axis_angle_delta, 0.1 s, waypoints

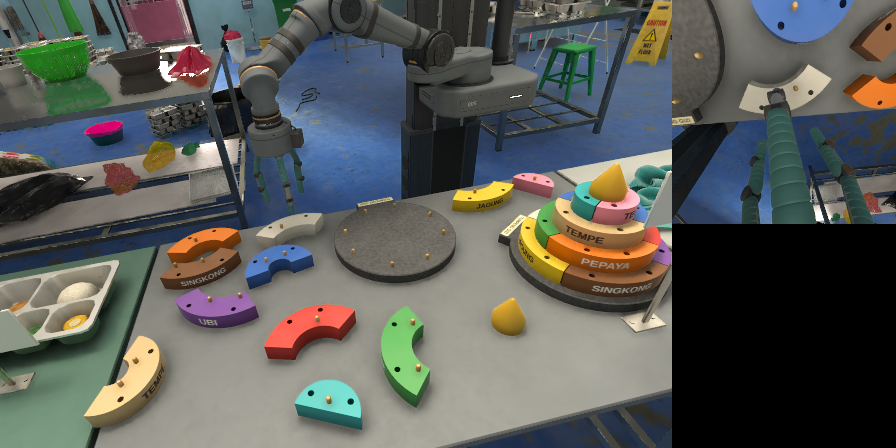R 285 -578 91, -1 2 -100, 63 -78 -2, 90. Base. Camera 1135 -553 582, -81 9 -57, 18 98 -10

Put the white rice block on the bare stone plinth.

position: 2.1 -0.8 -2.2; rotation: -0.19 -0.12 0.97 4.2
